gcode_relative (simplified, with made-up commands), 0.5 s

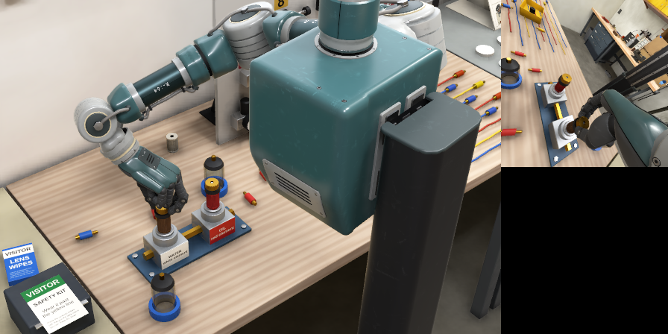R 423 38 139, 0 0 -100, -82 -57 0, 17, tips 17 31 124, 23 61 124, 8 65 125, -10 40 60, -21 40 54. Base. Camera -480 708 1136, 55 -55 -63, -71 -71 1

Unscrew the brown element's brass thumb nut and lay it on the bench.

G91 G1 X-1.8 Y0.4 Z0.5 A0.3 B0.4 C57.2 S2.0
M100 (thumb) -1.9 -9.3 6.1
M100 (index) 0.8 5.7 2.3
M100 (middle) 0.4 4.0 2.2
M100 (ring) -0.9 1.5 -2.9
M100 (little) -0.7 1.9 -2.5
